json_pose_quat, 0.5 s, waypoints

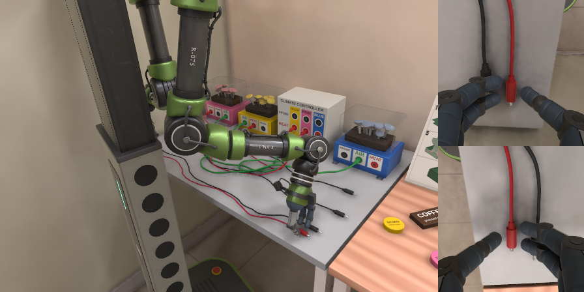R 231 -334 29, 5 -2 -100, 95 31 4, 21, tips 0 -20 146, 12 19 146, -12 19 147. L 43 449 28, 3 4 -100, -99 -16 -4, 21, tips 0 20 145, 12 -19 147, -12 -19 147. Base. Camera -267 -834 701, 41 77 -49, 86 -51 -10
{"right": {"position": [0.231, -0.334, 0.029], "rotation": [0.025, 0.587, 0.809, 0.004], "gripper": 0.021, "thumb": [0.000, -0.020, 0.146], "index": [0.012, 0.019, 0.146], "middle": [-0.012, 0.019, 0.147]}, "left": {"position": [0.043, 0.449, 0.028], "rotation": [0.025, -0.762, 0.647, 0.001], "gripper": 0.021, "thumb": [0.000, 0.020, 0.145], "index": [0.012, -0.019, 0.147], "middle": [-0.012, -0.019, 0.147]}, "base": [0.000, 0.000, 0.000]}

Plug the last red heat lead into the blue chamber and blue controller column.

{"right": {"position": [0.231, -0.334, 0.015], "rotation": [0.026, 0.588, 0.809, 0.004]}, "left": {"position": [0.042, 0.448, 0.014], "rotation": [0.026, -0.756, 0.654, 0.001], "gripper": 0.022, "thumb": [0.000, 0.019, 0.145]}}
